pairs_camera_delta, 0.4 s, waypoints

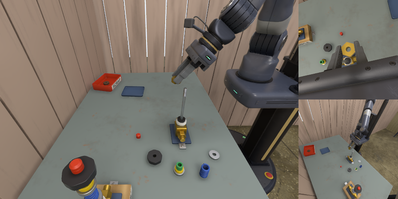R 92 -73 489, -62 65 45, 1 -56 83, 29. Base. Camera 444, -3 -83 -56

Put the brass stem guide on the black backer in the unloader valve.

position x=+23 y=+16 z=-36 rotation rx=-0.4 ry=-4.3 rz=-2.8 grip=-28 | base forward=+0 left=+0 turn_left=+0.0
